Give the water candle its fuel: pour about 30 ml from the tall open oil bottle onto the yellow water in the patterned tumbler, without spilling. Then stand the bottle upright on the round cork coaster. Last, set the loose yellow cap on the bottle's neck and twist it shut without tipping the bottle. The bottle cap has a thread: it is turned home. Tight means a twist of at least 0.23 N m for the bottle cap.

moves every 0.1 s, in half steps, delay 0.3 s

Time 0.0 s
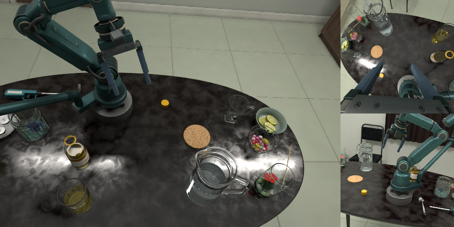C555 R485624352531590470408520466080

hold
R500500494499510502500
R500502485501526504500
R498506472501550509500
R496510459501570511500
R490516446500588515500
R485524436499598516500
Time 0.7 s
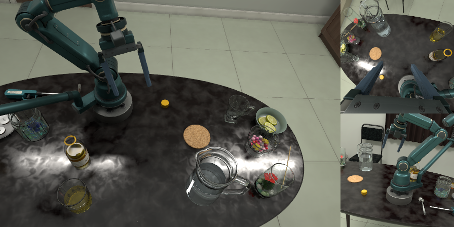C555 R485624351526591468405518475080

R474532431496604518500
R464540428496606518500
R450548427495606517500
R438558430494606519500
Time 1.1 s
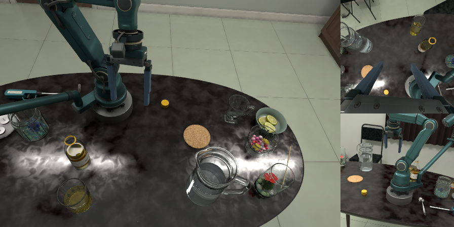C555 R483628341498592461404509528080

R426564436493604521500
R416570446493600521500
R415568458494590519500
R421562473496576518500
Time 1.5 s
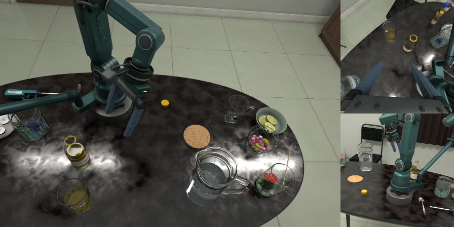C555 R474637329464589472440501580080

R434552483497560516500
R447540489496544511500
R462528494497530510500
R473518498498520506500
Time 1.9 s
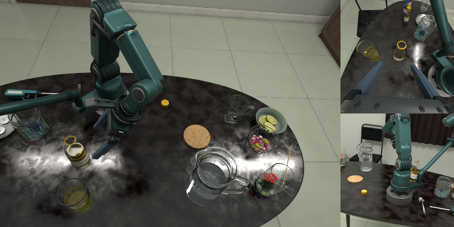C555 R460648322445583496490499600080

R485510500499512504500
hold
hold
hold
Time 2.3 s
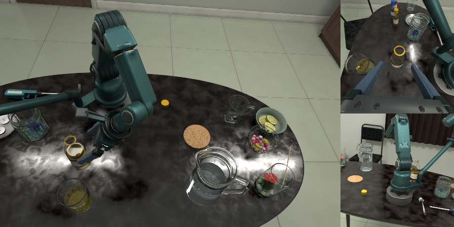C555 R453653321440580506509500600080

R491514501
R480530504500500500494
R467544504
R463548505500500500496
R461552504
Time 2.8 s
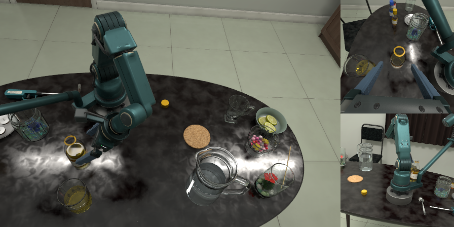C555 R452654321440580506511500599080

R463552505500498500496
R467546504
R473536504500500500497
R480526504
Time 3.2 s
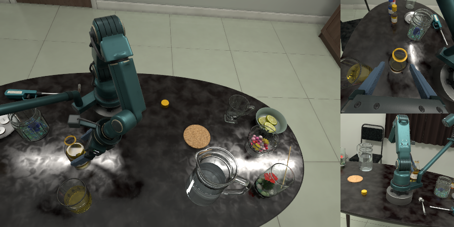C555 R446663321440580507511500599071

R487518502500500500500
hold
hold
hold
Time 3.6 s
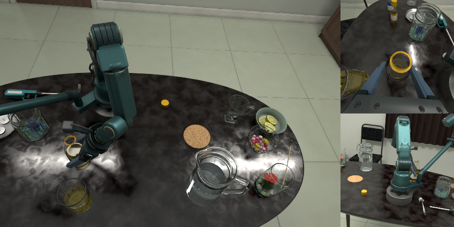C555 R441670322440580506511500599064

R500500500500500500494
hold
R500500500500500500494
hold
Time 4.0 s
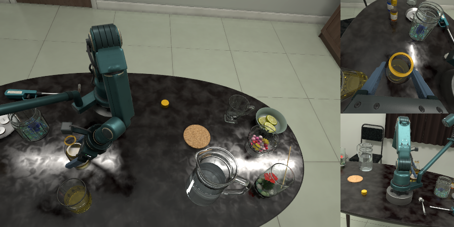C555 R440671322440580506510500599064

R500500500500500500494
hold
R500500500500500500494
hold
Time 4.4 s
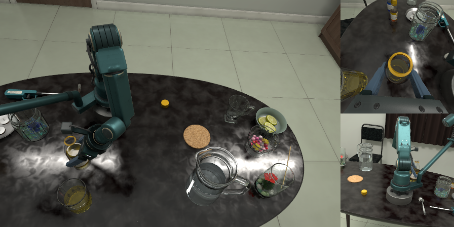C555 R440671322440580506510500599055

hold
R499482497501498498500
R498464493503492499500
R495456488509484497500
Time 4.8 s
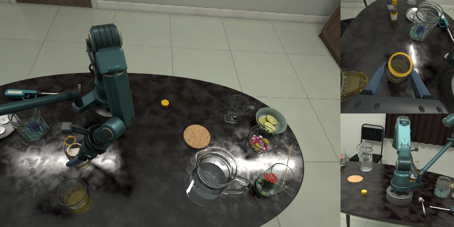C555 R440671322440580506510500599054

R496458486516476497500
R495468484523470495500
R495474484527468496500
R494480486529468495500
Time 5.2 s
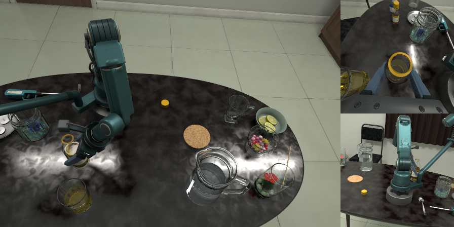C555 R440666321441580505506498600054

R495484488530468497500
R495486488532468498500
R495488488532468500500
R493490489532470500500
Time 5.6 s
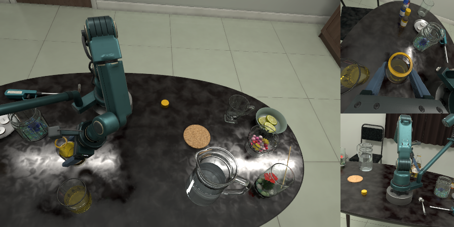C555 R439661319442581507488483598054

R493492489533470502500
R493492489534470505500
R494494492534472507500
R494494492534472507500
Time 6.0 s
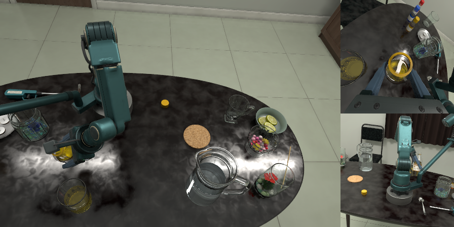C555 R438659317441580511469465588054

R492496493535474509500
R492496493535474509500
R491498495536476512500
R491500495536478513500
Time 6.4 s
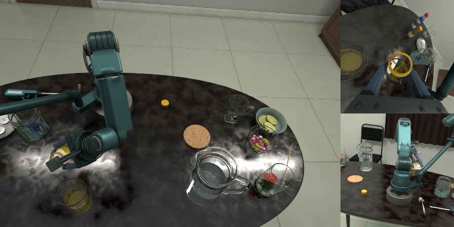C555 R436658315436575517457447573054

R492502498535480515500
R492504499533484515500
R493504502531488514500
R495504503525492512500
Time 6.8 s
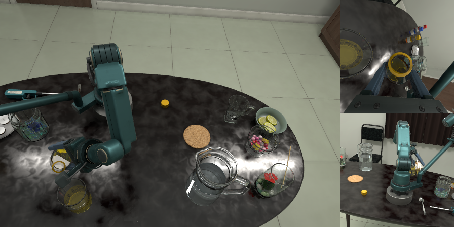C555 R435658314428566523451429552054

R497504503518496508500
hold
R499502502504500501500
hold
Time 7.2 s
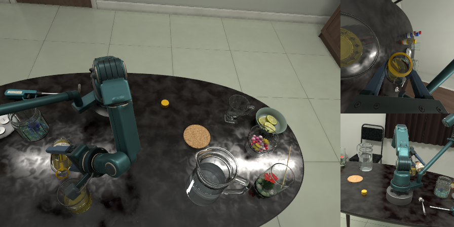C555 R434659314421554528455417533054

R500500500
hold
R500498500502500501500
R499496502505500504500
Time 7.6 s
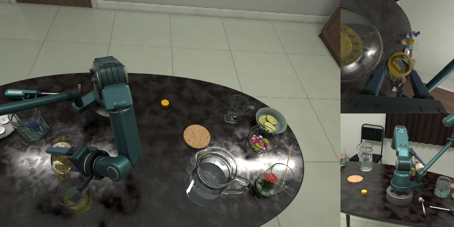C555 R433659314420552530456415529054

R499494502511500506500
R499490502516500509500
R499490502520500511500
R499488504524500512500
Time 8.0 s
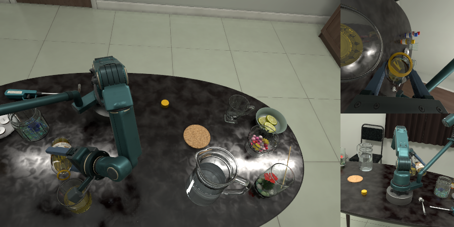C555 R433659314419551530456414528054

R499488502524500512500
R499486502522500511500
R499484502520500511500
R499484502518500508500
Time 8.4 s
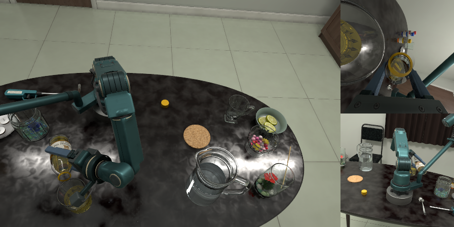C555 R433658315417542536462409518054

R499484502517500507500
R499486502515500507500
R500486500511500506500
R500490500509500505500
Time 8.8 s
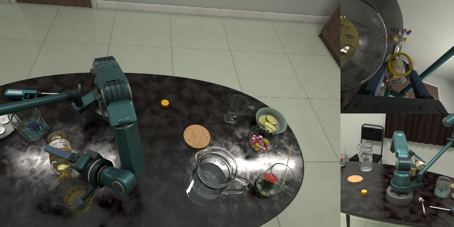C555 R433655315414532540468406507054

R498492499507500504500
R498494499
hold
R500498500
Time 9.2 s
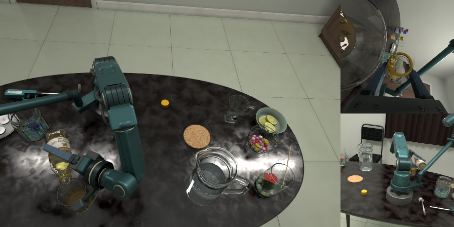C555 R433653315413526543471404499054

hold
hold
hold
hold
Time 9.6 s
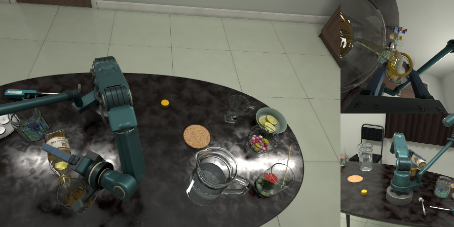C555 R433652315413524543472404497054

hold
hold
hold
hold
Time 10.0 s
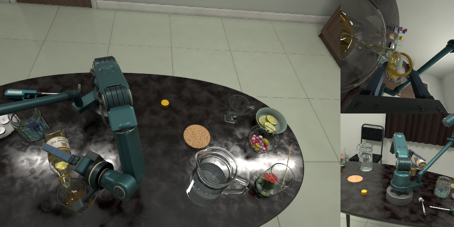C555 R433652315413524543472404498054

hold
hold
hold
hold
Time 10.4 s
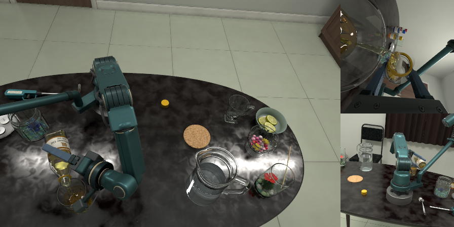C555 R433652315413524543472404498054

hold
hold
hold
hold
